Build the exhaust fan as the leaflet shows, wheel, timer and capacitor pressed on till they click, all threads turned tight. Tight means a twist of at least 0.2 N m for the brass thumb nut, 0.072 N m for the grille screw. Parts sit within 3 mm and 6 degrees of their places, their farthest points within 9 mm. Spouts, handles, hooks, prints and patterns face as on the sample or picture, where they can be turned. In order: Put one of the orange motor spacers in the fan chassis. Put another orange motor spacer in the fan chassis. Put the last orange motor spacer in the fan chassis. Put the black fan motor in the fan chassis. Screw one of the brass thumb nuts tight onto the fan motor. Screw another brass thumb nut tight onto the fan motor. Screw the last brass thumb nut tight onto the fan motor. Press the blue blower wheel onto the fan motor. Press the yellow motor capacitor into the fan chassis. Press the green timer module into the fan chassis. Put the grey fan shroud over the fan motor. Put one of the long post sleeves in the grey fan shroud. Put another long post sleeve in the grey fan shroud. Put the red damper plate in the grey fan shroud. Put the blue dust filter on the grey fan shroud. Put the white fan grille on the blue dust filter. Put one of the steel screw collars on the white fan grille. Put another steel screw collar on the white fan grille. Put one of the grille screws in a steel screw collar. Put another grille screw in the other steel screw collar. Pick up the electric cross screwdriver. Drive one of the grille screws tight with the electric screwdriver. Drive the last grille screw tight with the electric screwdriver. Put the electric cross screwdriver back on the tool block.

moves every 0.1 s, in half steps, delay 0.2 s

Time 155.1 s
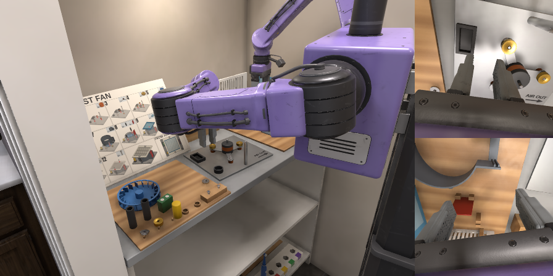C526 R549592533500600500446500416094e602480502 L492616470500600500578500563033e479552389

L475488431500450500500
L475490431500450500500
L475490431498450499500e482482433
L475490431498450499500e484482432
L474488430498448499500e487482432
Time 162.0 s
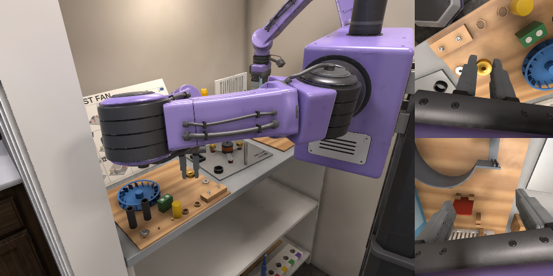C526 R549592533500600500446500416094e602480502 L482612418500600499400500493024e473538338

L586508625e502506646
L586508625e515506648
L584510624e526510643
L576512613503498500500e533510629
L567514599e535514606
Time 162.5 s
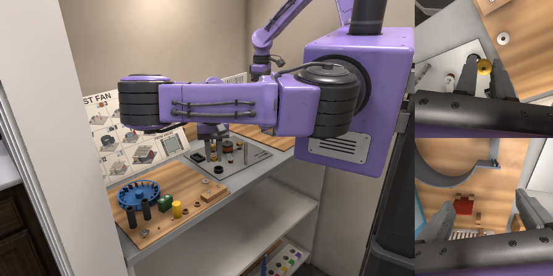C526 R549592533500600500446500416094e602480502 L499614443500600499400500492024e471539367

L546522570
L527526541
L512524518
hold
hold
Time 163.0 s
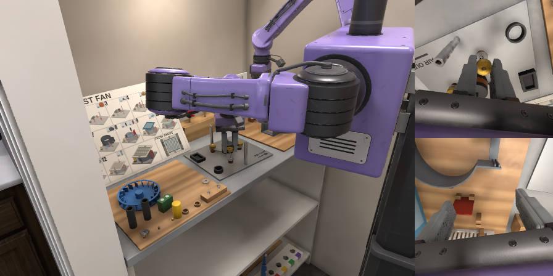C526 R549592534500600500446500416094e602480502 L512618461500600499400500491024e477541388

hold
hold
hold
L500504500
L500508500
L500514500
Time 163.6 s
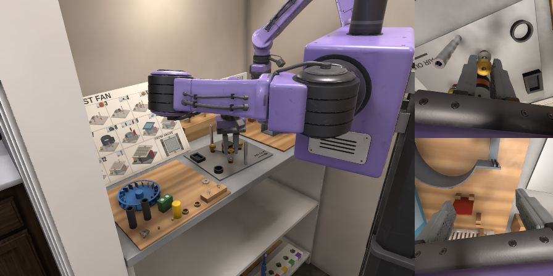C526 R549592534500600500446500416094e602480502 L512620462500600500400500491024e477542389

L501514498499500502500
L501516498
L501516498
L500516500
L500514500
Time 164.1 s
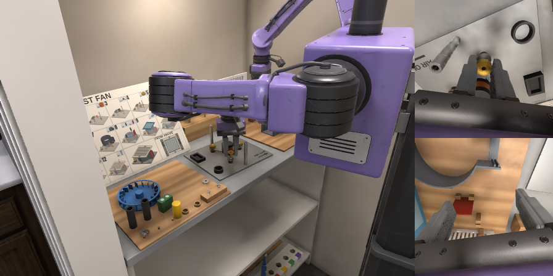C526 R549592533500600500446500416094e602480502 L512622462500600500400500491024e478543389

hold
hold
L500502500500542500500e497518490
L500502500500586500500
L500502500500622500500e498534489
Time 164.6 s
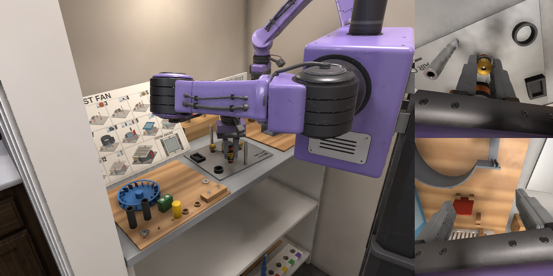C526 R549592533500600500446500416094e602480502 L512624461499600500400499491024e478544390

L500502500498636499500
L503502500498642499500e499536487
L503502500498644499500
L503502500498644499500e501534488
L503502500498644499500
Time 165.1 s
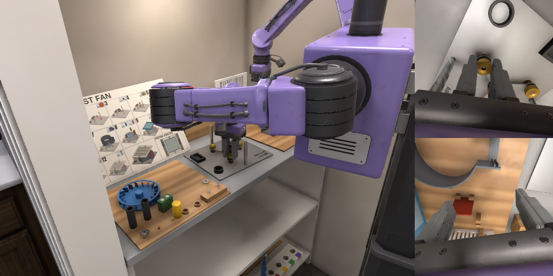C526 R549592533500600500446500416094e602480502 L512624461499600500420500559024e478549388

L503500500498644499500e503532492
L504500498498644499500
L504500498498644499500e505532493
L504500498498644499500
L502500497498644499500e506532495
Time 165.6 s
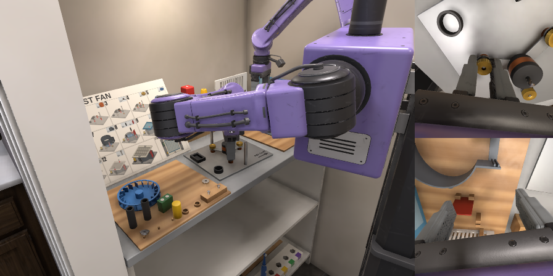C526 R548592534500600500446500416094e602480502 L512624462500600500505500600024e478555386

L502500497497642500500
L502500497499642502500e508530496
L502500497499644502500
L502500497500644500500e508528496
L502500497498644499500e508526496
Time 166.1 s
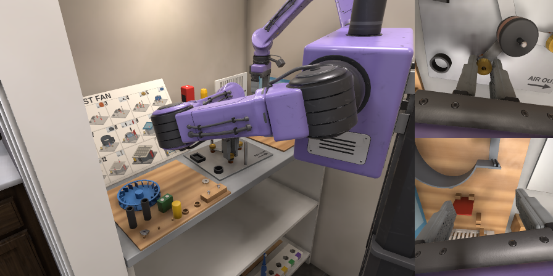C526 R549592534500600500446500416094e602480502 L512624462500600500585500552024e479560385

L501500496497644500500
L501500496497636500510e508524496
L501500496500600500508
L501500496500558500500
hold
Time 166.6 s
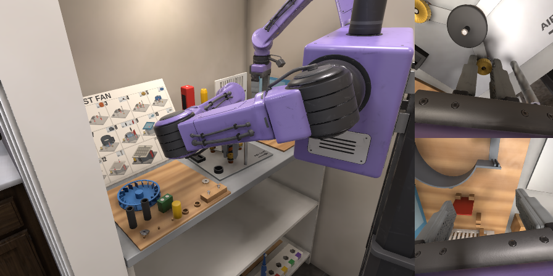C526 R549592534500600500446500416094e602480502 L512624462500600500591500459024e480565385

hold
hold
L500500497500494500500
L500500500500454500500
L499500502500408500500e495484504
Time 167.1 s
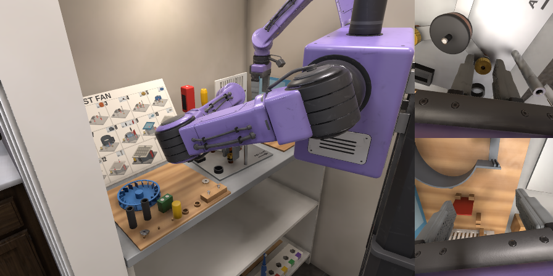C526 R549592533500600500446500416094e602480502 L512624461500600500578500437032e481566384

L499500502500372500500e494480505
L500500500500356500500e494478505
L500498500500350500500e494476505
L501500498500348500500
L500498500500348500500e494474505
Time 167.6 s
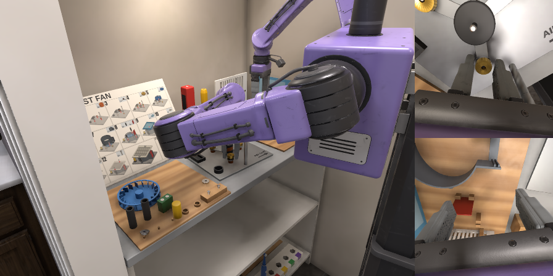C526 R549592533500600500446500416094e602480502 L512624462500600500600500491032e480563385

L500500500500348500500
L500500500500348500500e495476504
L500500500500348500500e497476508
L500500500500348500500
L500500500500348500500e497474508
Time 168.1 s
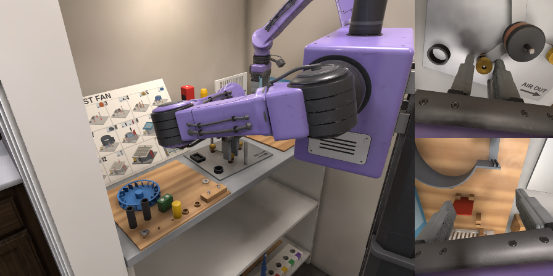C526 R549592533500600500446500416094e602480502 L512624462500600500558500581032e478558386

L500498500502348501500
L500500500502348501500e497474505
L498500499500348500500
L500500500500348500500e498472506
L500500500500348500500e500472507
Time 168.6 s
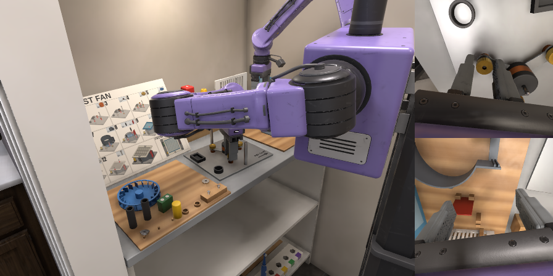C526 R549592533500600500446500416094e602480502 L512624462500600500459500591032e478552387

L501500498500348500500
L500498500500348500500e502468511
L500498500500348500500e501470508
L500498500500348500500
L500500500502348501500e503466510
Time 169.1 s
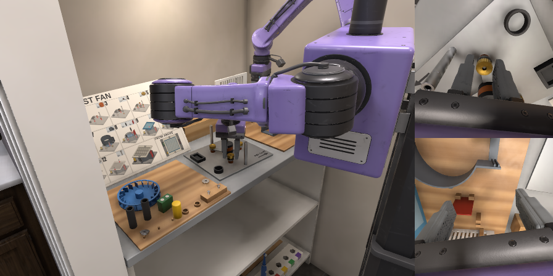C526 R549592533500600500446500416094e602480502 L512624461500600500401500510032e478546389

L498500499502348501500
L500500500502348501500e506464512
L500500497501348498500
L500500500501352498500e507464510
L500500500501378498500
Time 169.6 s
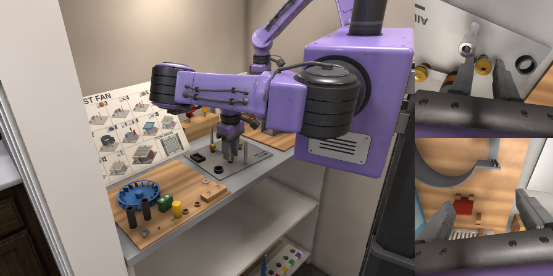C526 R549592533500600500446500416094e602480502 L512624462499600500442499419032e479539391

L500500500500412500500e507480510
L500500500500448500500
hold
hold
L500500500500498500469
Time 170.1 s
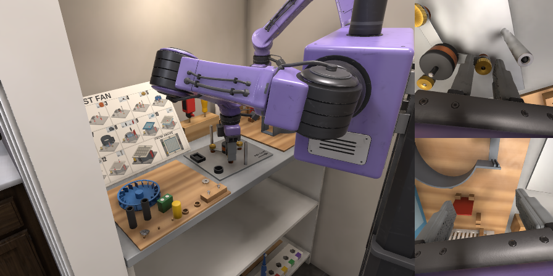C526 R549592533500600500446500416094e602480502 L512624461500600500516500401032e480533393

hold
hold
hold
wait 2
L500500500500544500500e495516494
L500500500500588500500
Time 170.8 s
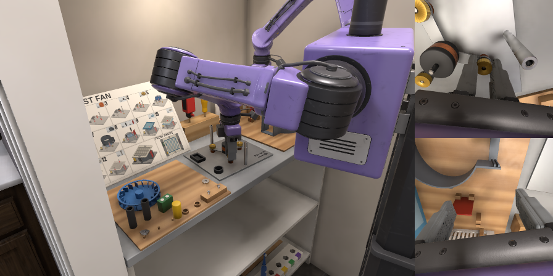C526 R549592533500600500446500416094e602480502 L512624462500600500520500402023e480533393

L500500500500626500500e491538489
L500500500500640500500
L500500500500642500500e492538487
L500500500500644500500e494536488
L500500500500644500500e495540489
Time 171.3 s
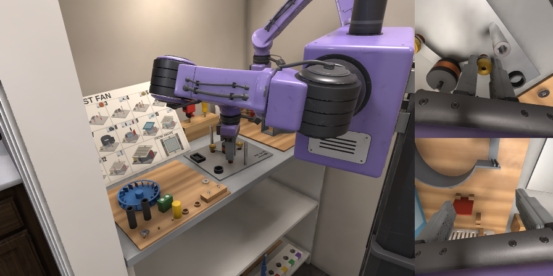C526 R549592533500600500446500416094e602480502 L512624462500600500465500406023e479537392

L500500500500646500500
L500500500500646500500e496534488
L500500500499644502500e499532492
L500498500499644502500e498534489
L500498500500644500500
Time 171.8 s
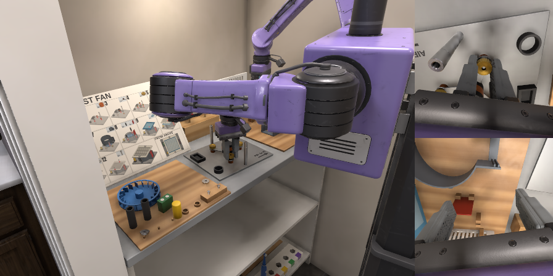C526 R549592533500600500446500416094e602480502 L512624461500600500402500479023e478544389

L502498501500646500500e500532490
L502498501500646500500
L502498501500646500500e501530491
L503498500500644500500e503532492
L503498500500644500500
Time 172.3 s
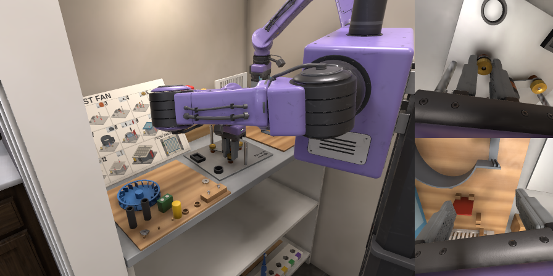C526 R549592533500600500446500416094e602480502 L512625462500600500429500570023e478551388

L503498500500644500500e503528492
L503498500500646500500e505530493
L501498498500646500500
L501498498500646500500e505526493
L501498498500644500500e506528495
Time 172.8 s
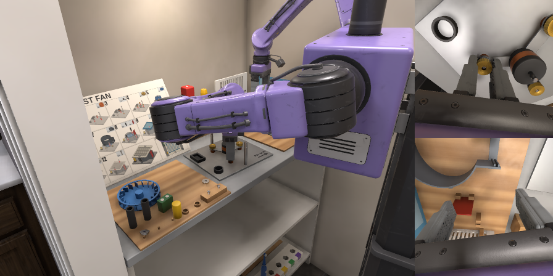C526 R548592534500600500446500416094e602480502 L512625462500600500520500598023e478556386

L501498498500644500500
L501498498500644500500e506526495
L501498498500646500500
L501498498499646502500e508526496
L501498498499646502500
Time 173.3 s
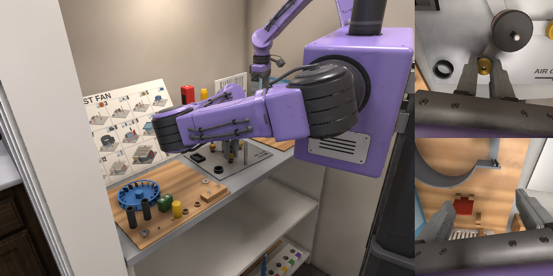C526 R549592534500600500446500416094e602480502 L512625462500600500593500536023e479561385

L501498498499638502510e508524499
L501498498500600500509
L500500500500550500500
L500500500500476500500e500498503
L499500502500416500500
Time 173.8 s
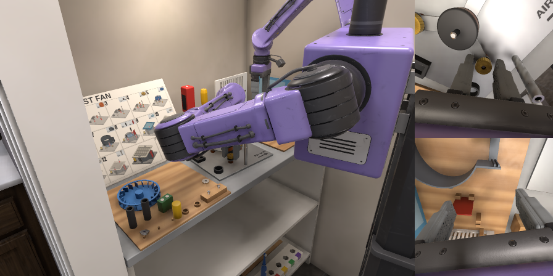C526 R549592533500600500446500416094e602480502 L512624461500600500584500446031e480566384

L500500500500374500500e494478505
L500500500500356500500e494478505
L500500500500350500500
L501500498500348500500e494476505
L500500500500348500500
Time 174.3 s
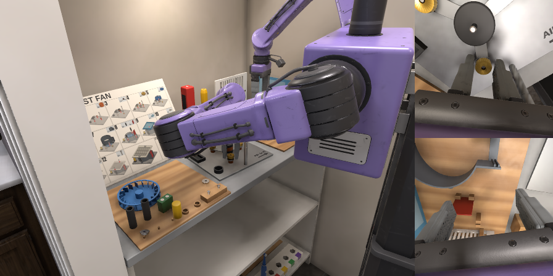C526 R549592533500600500446500416094e602480502 L512624462500600500600500490032e480563385

L500500500500348500500e495478504
L500498500502348501500
L500500500502348501500e495476504
L500498500502348501500e495474504
L498500499501348498500
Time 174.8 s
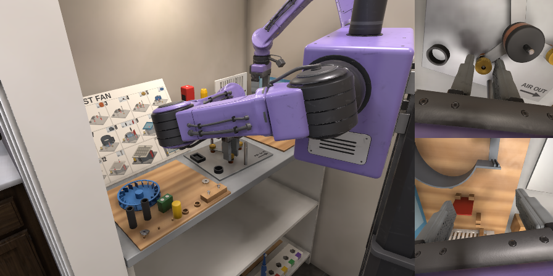C526 R549592533500600500446500416094e602480502 L512624462500600499558501581032e479558386

L500500500501348498500e497472505
L500500500500348500500e497470505
L500500500500348500500e499472509
L500498500500348500500e499470509
L501500498500348500500e498470506
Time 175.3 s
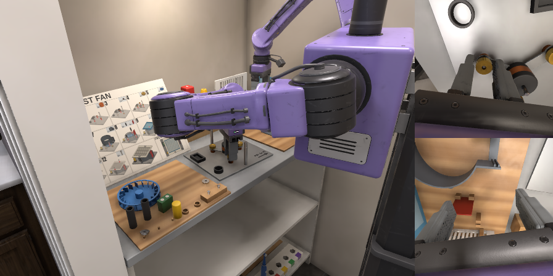C526 R549592533500600500446500416094e602480502 L512624462500600500459500591032e478553387

L501498498500348500500
L501500498500348500500e500466507
L500498500500348500500e501470508
L500500500500348500500
L500500500500348500500e503466510
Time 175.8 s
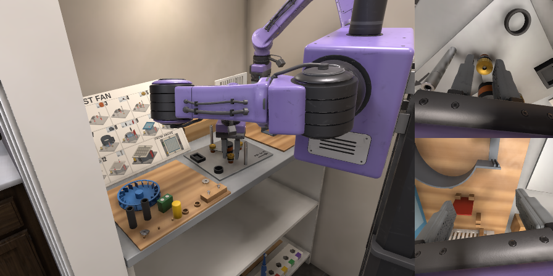C526 R549592533500600500446500416094e602480502 L512624461500600500401500510032e478546389

L497500500502348501500
L500500500502348501500e504466508
L500500500502348501500
L500500500501352498500e506470509
L500500500501378498500
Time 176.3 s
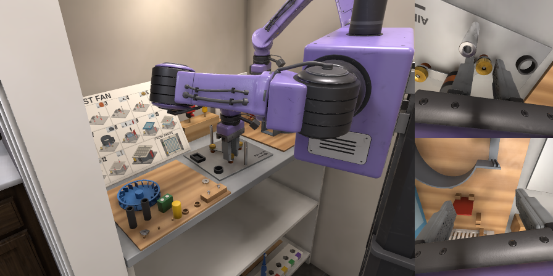C526 R549592533500600500446500416094e602480502 L512624462500600500442499419032e479539391

L498500499500412500500
L500502500500448500500
L498500499
hold
L501500498500498500469
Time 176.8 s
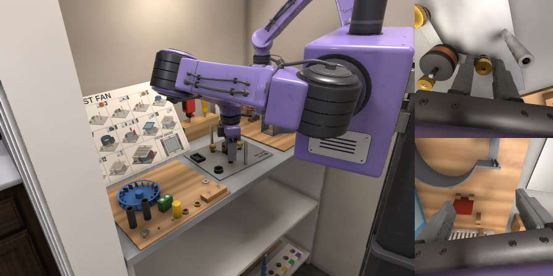C526 R549592533500600500446500416094e602480502 L512625462500600499515499401032e480534393

hold
hold
hold
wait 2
L500500500500544500500e496516495
L500500500500588500500e493530490
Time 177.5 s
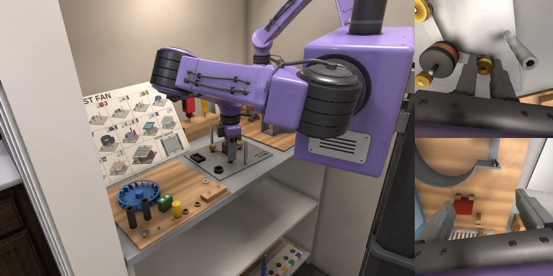C526 R549592534500600500446500416094e602480502 L512625462500600500520500402024e480533393

L500500500500626500500
L500500500500640500500e490538486
L500500500500644500500e494540488
L500500500500644500500
L500500500500644500500e495536489
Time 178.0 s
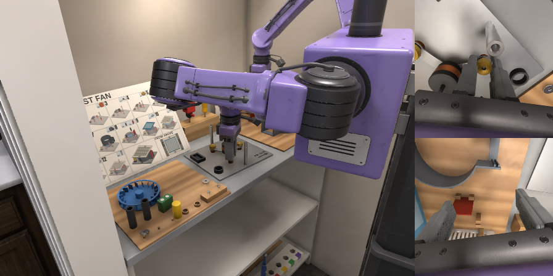C526 R549592533500600500446500416094e603481502 L512625462500600500456500410024e479537392

L500500500500644500500e497536490
L501500498500646500500e496538488
L501500498498646499500
L501500498499646502500e500532493
L501500498499644502500
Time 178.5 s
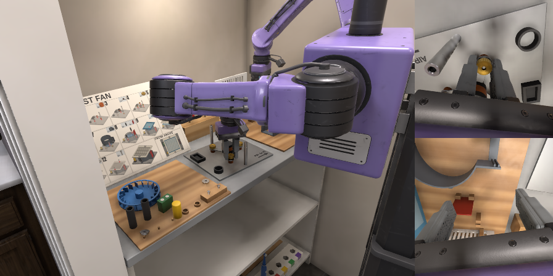C526 R549592533500600500446500416094e602480502 L512625462500600500401500488024e478545389

L500500500499644502500e502534494
L500498500499644502500
L500498500500646500500e501532491
L500498500500646500500e503532492
L501498498500646500500
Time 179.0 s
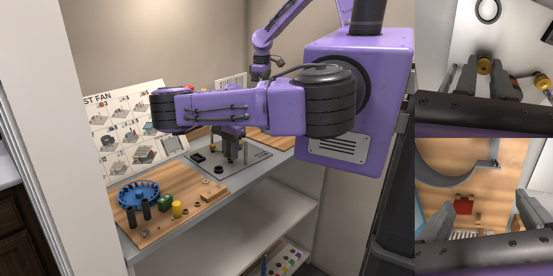C526 R549592533500600500446500416094e602480502 L512625462500600500436500577024e478551388

L501498498500644500500e505528496
L501498498500644500500e505530493
L501498498499644502500
L501498498499646502500e505524496
L501498498499646502500e507524497
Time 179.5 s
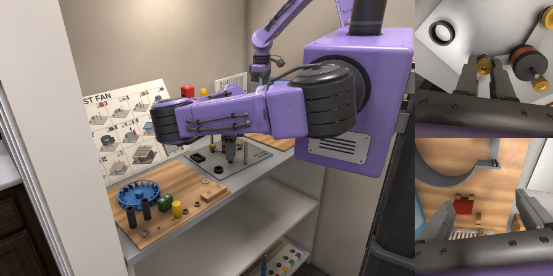C526 R549592534500600500446500416094e602480502 L512625462500600500530500595024e478557386

L501498498497646500500
L501498498497644500500e508526499
L501498498499644502500
L501498498500644500500e508526496
L501498498500646500500e508524496
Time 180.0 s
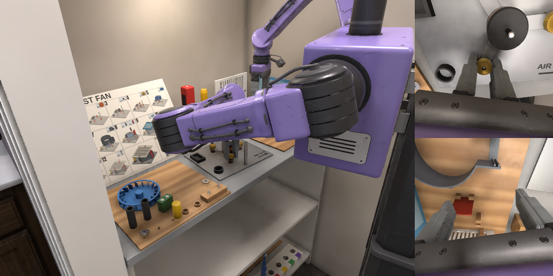C526 R549592534500600500446500416094e602480502 L512625462500600500596500526024e479561385

L501498498500638500510
L501498498500602500508
L500500500500550500500e503510500
L500500500500476500500
L499500502500416500500e498492503
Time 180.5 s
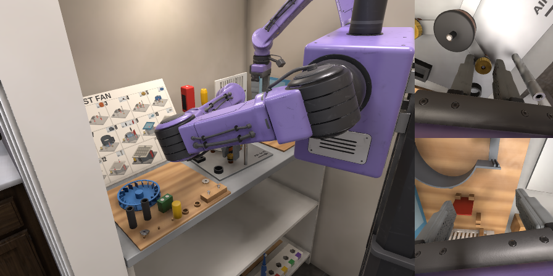C526 R549592533500600500446500416094e602480502 L512624461500600500581500442032e480565384

L500500500500374500500
L500500500500356500500e495480507
L500500500500350500500
L500500500500348500500e494476505
L500500500500348500500e494476505
